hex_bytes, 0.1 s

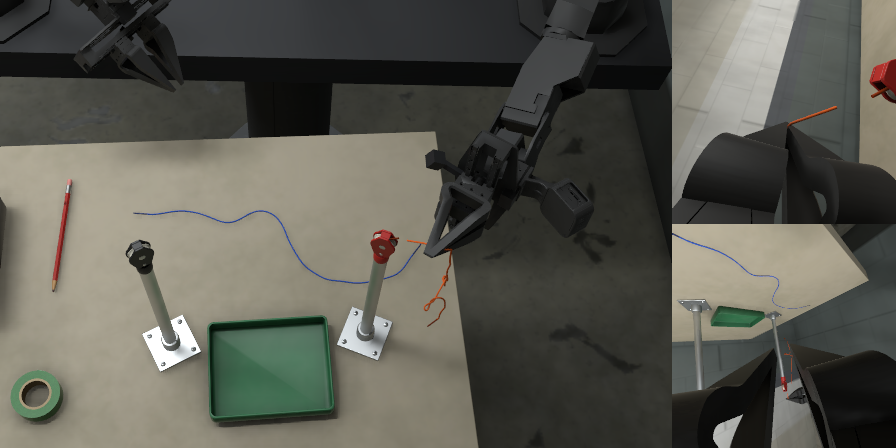R -170 994 703, 68 48 -55, 61 5 79, 14. L 136 825 387, -54 -9 -83, -1 99 -11, 0. Camera 1178, 4 89 45, 100 -4 0

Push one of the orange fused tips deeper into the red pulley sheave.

800800800800800800CAE800800800800800800FFF
